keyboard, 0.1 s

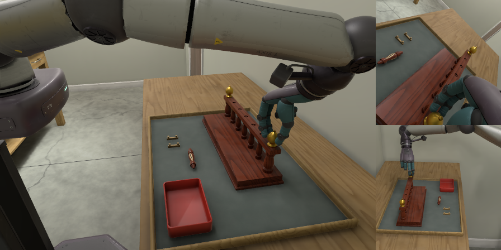R 183 274 447, 0 100 0, -35 0 94, 21, tips 15 29 125, 24 65 126, 6 65 126, -10 40 66, -21 39 59. Base. Camera 1265, -1 48 88, 100 2 0

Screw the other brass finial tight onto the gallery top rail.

> d1 e3 x18 thumb 1 10 -4 index 0 -4 -2 middle 0 -4 -2 little 0 -1 -1
